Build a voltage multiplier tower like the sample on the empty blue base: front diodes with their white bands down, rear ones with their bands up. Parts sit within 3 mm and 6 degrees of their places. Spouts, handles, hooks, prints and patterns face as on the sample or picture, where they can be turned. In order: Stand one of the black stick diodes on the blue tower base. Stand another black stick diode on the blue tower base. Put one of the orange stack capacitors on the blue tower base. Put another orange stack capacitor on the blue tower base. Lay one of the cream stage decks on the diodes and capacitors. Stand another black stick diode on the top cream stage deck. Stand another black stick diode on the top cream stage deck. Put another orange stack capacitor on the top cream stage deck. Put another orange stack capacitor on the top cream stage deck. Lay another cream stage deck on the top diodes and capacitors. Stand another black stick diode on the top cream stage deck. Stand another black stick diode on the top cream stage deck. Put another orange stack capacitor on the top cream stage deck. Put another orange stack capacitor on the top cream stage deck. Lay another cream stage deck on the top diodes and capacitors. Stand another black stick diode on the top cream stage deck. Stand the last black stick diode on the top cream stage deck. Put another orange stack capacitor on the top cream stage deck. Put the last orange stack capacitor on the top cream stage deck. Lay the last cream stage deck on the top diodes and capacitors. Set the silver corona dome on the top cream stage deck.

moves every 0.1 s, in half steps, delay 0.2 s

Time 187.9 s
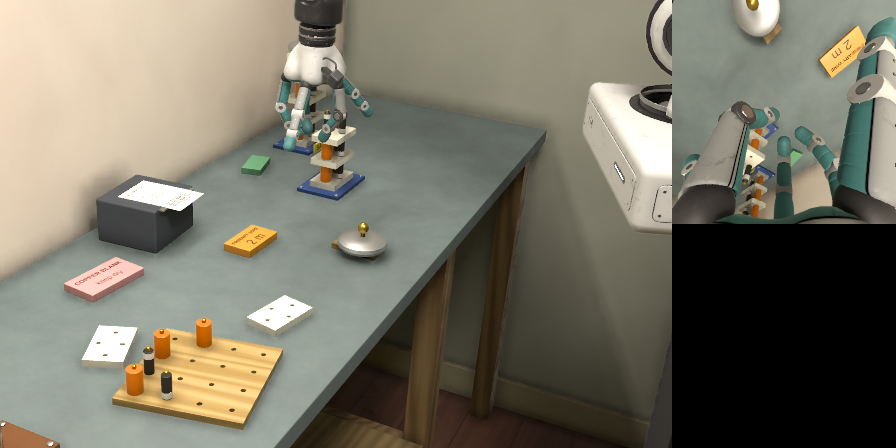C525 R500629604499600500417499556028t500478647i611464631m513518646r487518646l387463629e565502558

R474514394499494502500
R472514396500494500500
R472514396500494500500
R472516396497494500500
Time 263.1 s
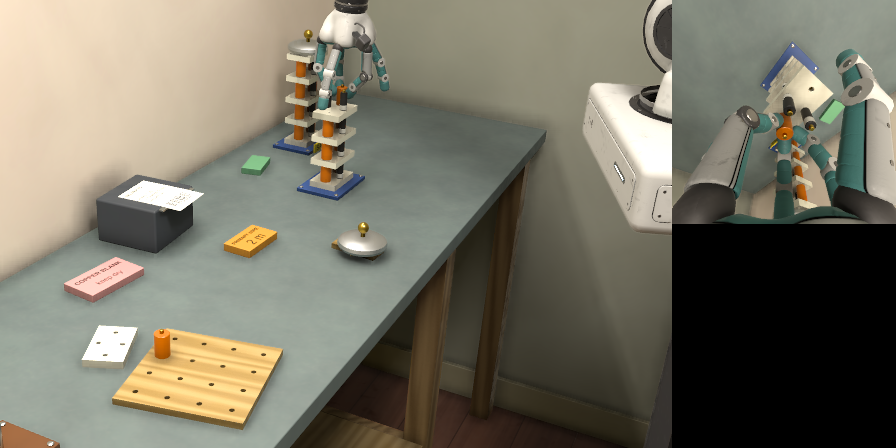C525 R514624652496600502423495564015t500485645i590471645m509513646r491513645l411471645e573515579

Rm500501499r500501499
Rt500499499m501502499r499502499
Rt500499500
R501494498t500498500r499501500
R501480498t500499500
R501462496t500498501i510497495m501501501r499501501l490497495
R499448483t500497501i515495491m502501501r498502501l487496492
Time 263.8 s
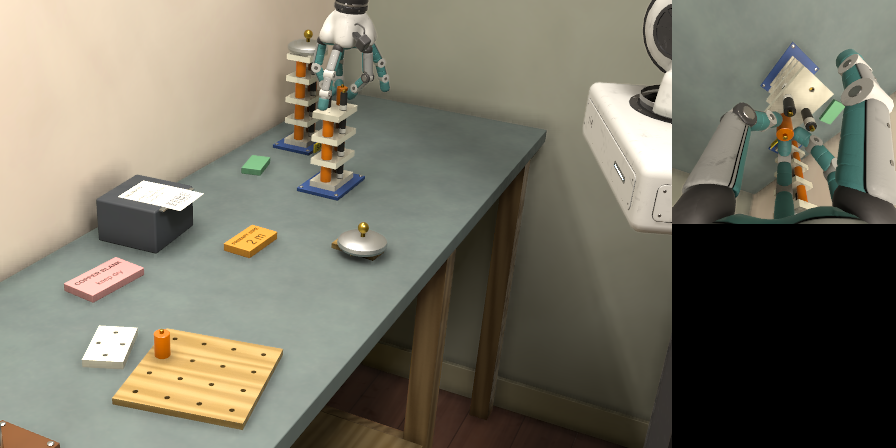C525 R514624652496600502423495564021t500482644i590471645m511516645r490516645l411471645e573515579

R491442464t500497501i515495490m502501501r498502501l484495489
R480454436t500498501i512496491l486496489
R471476410498500499500t500498501i509497492m501501501r499501501l490497492
R466496398t500499501i507498495l494498495
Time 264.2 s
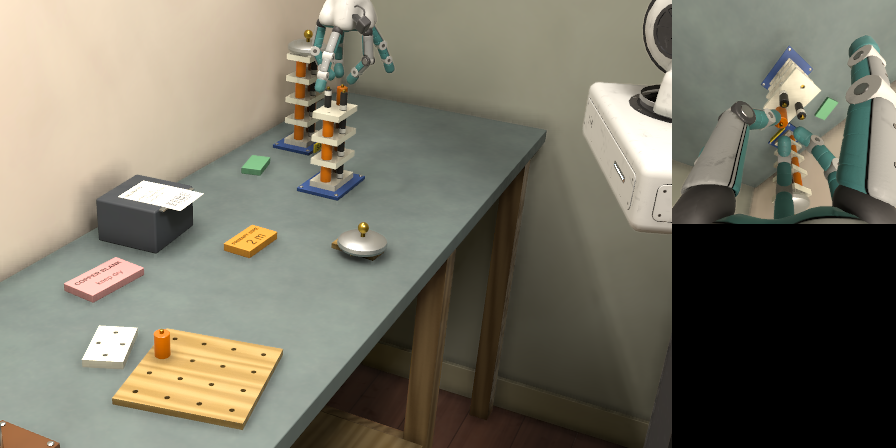C525 R513615648496600502423495564025t500479645i602467638m512517646r488517646l399467638e574508575

R465510395l496499497
R467518396
R470520396498500499500
R468522395
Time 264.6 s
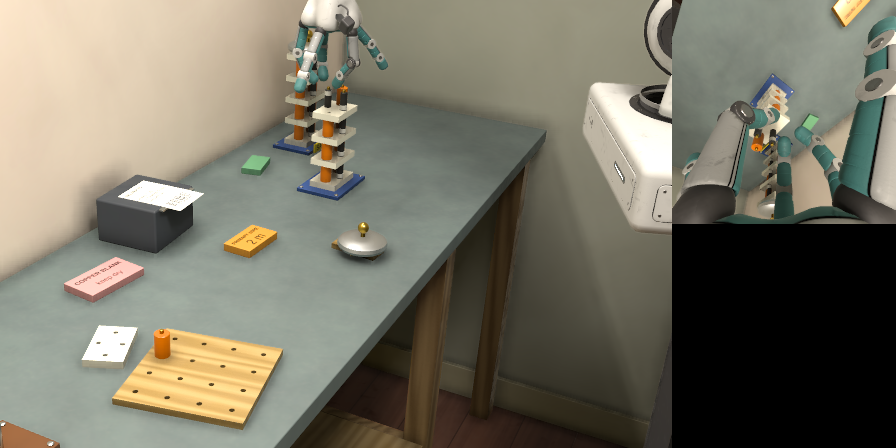C525 R505613628496600502423496564028t500478646i612464630m513518647r487518646l388464630e572501565

R467522396
R466524398
R467524399498500499500
R468524398
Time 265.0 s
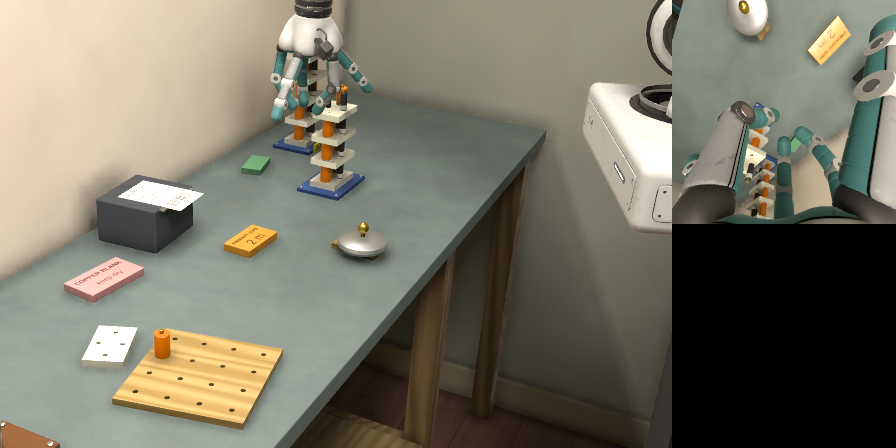C525 R497618605497600502423497564028t500478647i612464629m513518647r487518647l387463629e568497556

R468524398
R466522398
R467522399
R468524398
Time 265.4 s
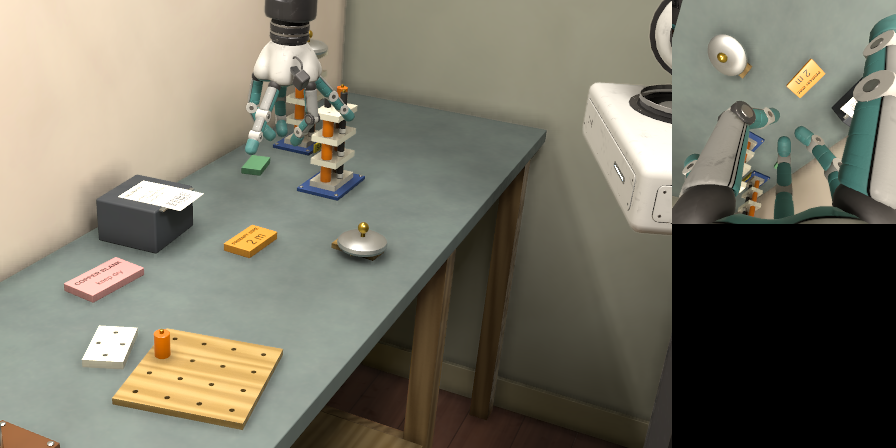C525 R490624583498600502423497564028t500478647i612464630m513518647r487518647l387463629e563497547

R468524398
R467522399498500499500
R466522401
R467524399
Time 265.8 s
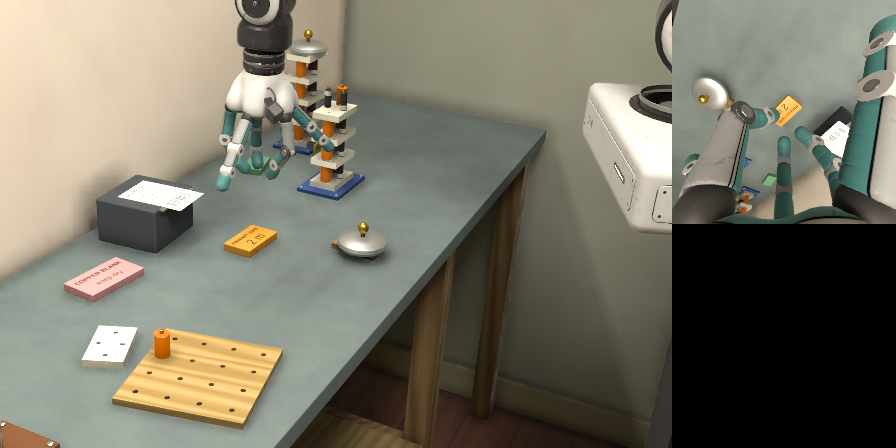C525 R482629561498600502423498564028t500478647i612464630m513518647r487518647l387463629e557500538

R467524399
R467524399
R467522399
R467522399497500500500
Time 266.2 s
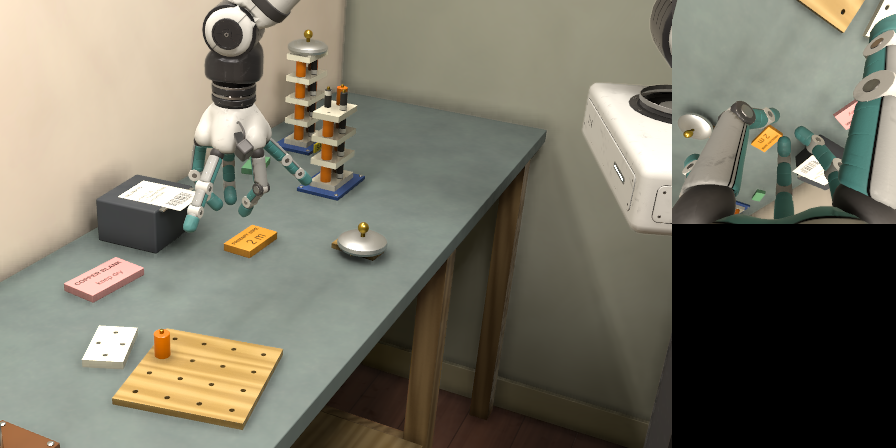C525 R474635539499600501423498564028t500478647i612464630m513518647r487518647l387463629e551505528

R467524399
R467524402
R467524402
R469524409
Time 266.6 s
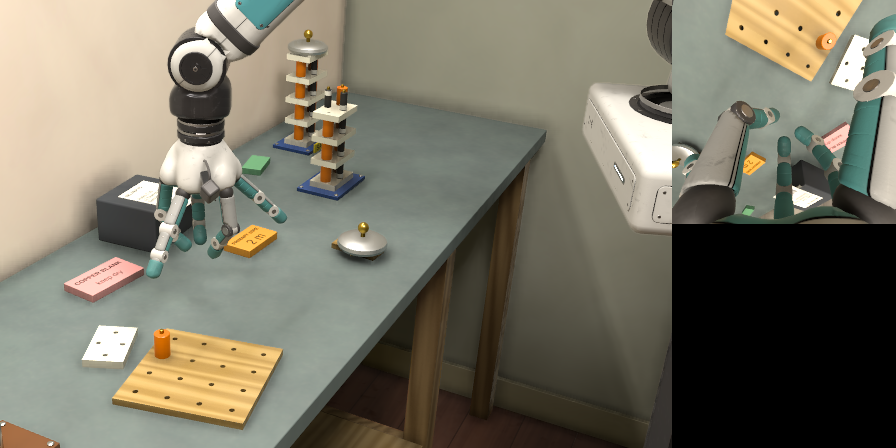C525 R466640516499600501423499564028t500478647i612464630m513518647r487518647l387463629e545512517

R473526420498500499500
R483522446
R492518472
R499510489
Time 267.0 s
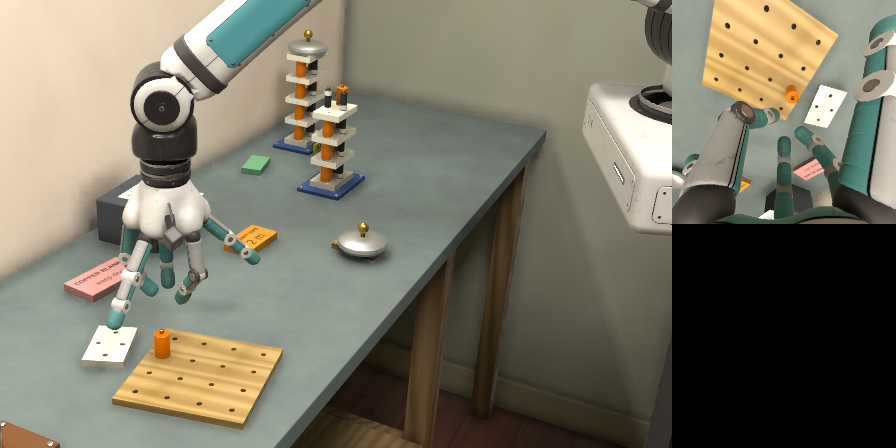C525 R459646496500600501423500564028t500478647i612464630m513518647r487518647l387463629e540523507

hold
hold
hold
hold
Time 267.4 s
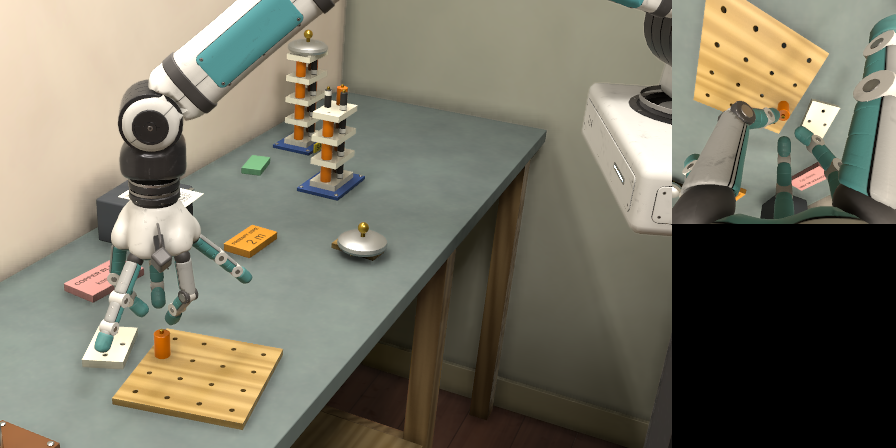C525 R457649492500600500423500564028t500478647i612464630m513518647r487518647l387463629e539526505

hold
R502498507
hold
hold
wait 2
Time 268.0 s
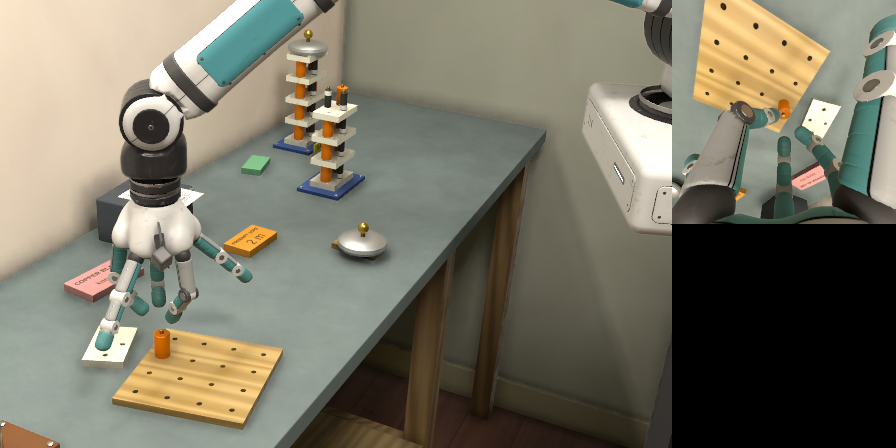C525 R457649493500600500423500564028t500478647i612464630m513518647r487518647l387463629e539526506

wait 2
R503508503
R504522501499498502500
R504534501
R502536501
R502532501
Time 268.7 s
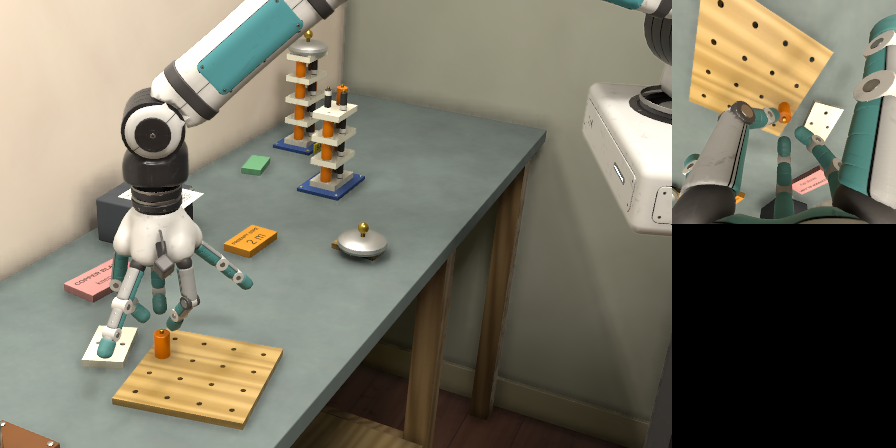C525 R458653493500600500423500564028t500478647i612464630m513518647r487518647l387463629e538527506

R502522501
hold
R502500501
Rt500502500m499499500r501499500
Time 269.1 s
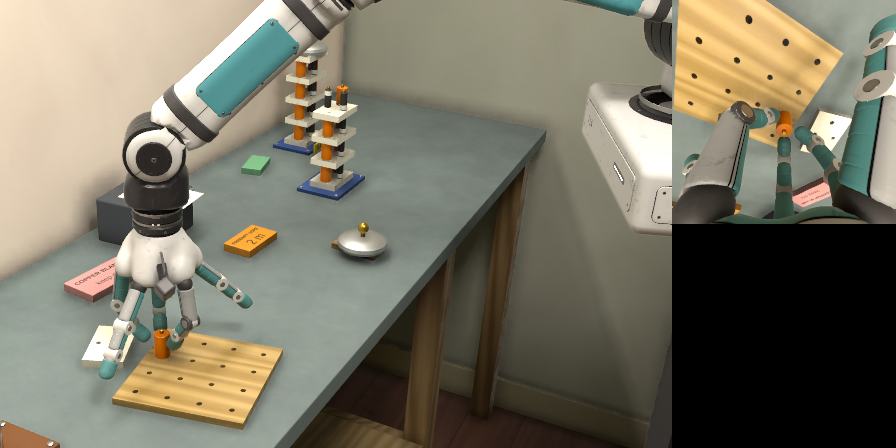C525 R458659493500600500423500564028t500478647i612464630m513518647r487518647l387463629e537532505

R503498503t500505500m497496500r503496500
Rt500505500
Rt500505500m497496500r503496500
Rt500505500m497495500r503496500
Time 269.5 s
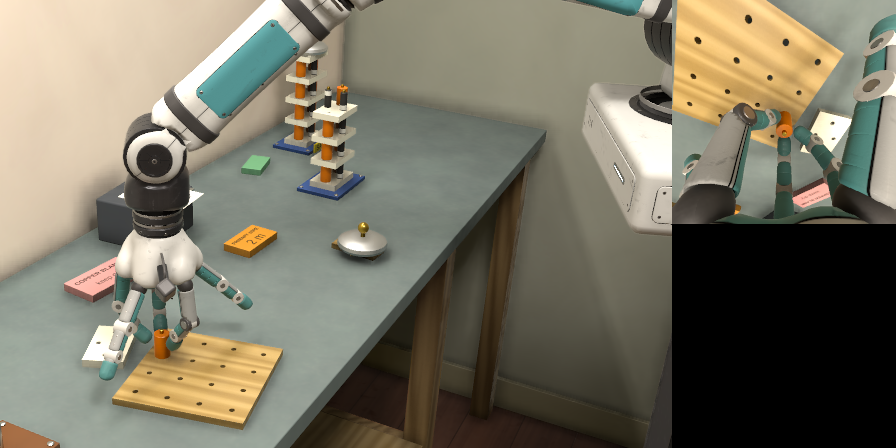C525 R458659493500600500423500564023t500481647i612464630m512516647r489516647l387463629e537532505

Rt500501500m499499500r502497500
Rt500510494i498501502m494492494r505492495l502500502
Rt500519487i494502505m489485488r510486489l505501504
R502496501t500521486i494502505m489484488r511486488l506502505
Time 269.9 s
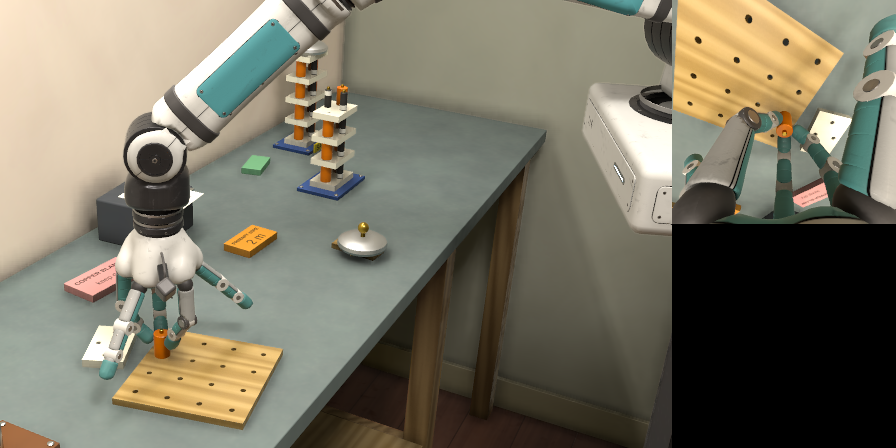C525 R458659493500600500423500564017t500483647i612464630m510514648r491513647l387463629e537532505

R502482501t500519487i494502505m490485489l506502505
R504468508t500520486i494502505m489484488r510486489l506502505
R511464527500498500500t500521486i494502505m488483488r511485489l506502505
R519468552500494500500t500522485i494502504m488482487r511484488l506502504
